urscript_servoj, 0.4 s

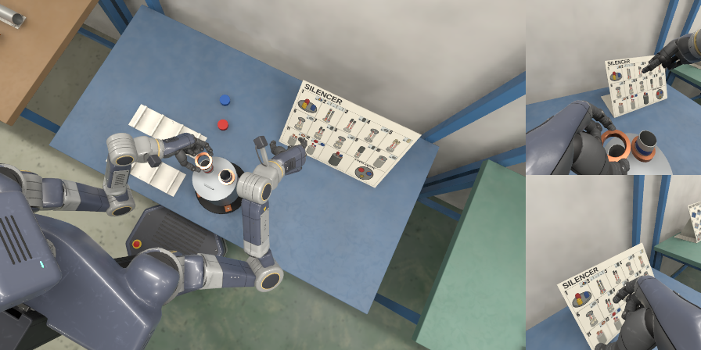R joints 61 57 -53 112 32 -89 85, 550 -323 337, 53 37 -76, 57 -82 0, 44, tips 15 7 125, 15 87 126, 6 44 74, -10 40 66, -21 39 60. L joints -54 30 19 118 4 -96 40, 389 -120 293, -10 -64 -76, -99 16 -1, 28, tips 16 -18 124, 16 -77 125, 6 -45 63, -10 -43 56, -22 -42 51. Torso joints 589. Base. Camera 275 -377 1260, 16 8 -98, 46 -89 1
servoj([1.0692, 1.0008, -0.9195, 1.9502, 0.5529, -1.5555, 1.4874]) # right
rq_move(139) # right
set_thumb([0.015, 0.007, 0.125]) # right
set_index([0.015, 0.087, 0.126]) # right
set_middle([0.006, 0.044, 0.074]) # right
set_ring([-0.010, 0.040, 0.066]) # right
set_little([-0.021, 0.039, 0.060]) # right
servoj([-0.9392, 0.5321, 0.3383, 2.0618, 0.0773, -1.6725, 0.6895]) # left
rq_move(182) # left
set_thumb([0.016, -0.018, 0.124]) # left
set_index([0.016, -0.077, 0.125]) # left
set_middle([0.006, -0.045, 0.063]) # left
set_ring([-0.010, -0.043, 0.056]) # left
set_little([-0.022, -0.042, 0.051]) # left
set_torso([0.589])
set_base([0.000, 0.000, 0.0000])

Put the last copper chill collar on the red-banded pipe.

rq_move(140) # right
set_thumb([0.015, 0.007, 0.124]) # right
set_ring([-0.010, 0.040, 0.065]) # right
set_little([-0.021, 0.039, 0.059]) # right
servoj([-0.9498, 0.4982, 0.3409, 2.0603, 0.0882, -1.6423, 0.6996]) # left
rq_move(222) # left
set_thumb([0.018, -0.045, 0.117]) # left
set_index([0.018, -0.050, 0.118]) # left
set_ring([-0.010, -0.042, 0.056]) # left
set_little([-0.022, -0.042, 0.050]) # left
set_base([0.000, 0.000, 0.0001])
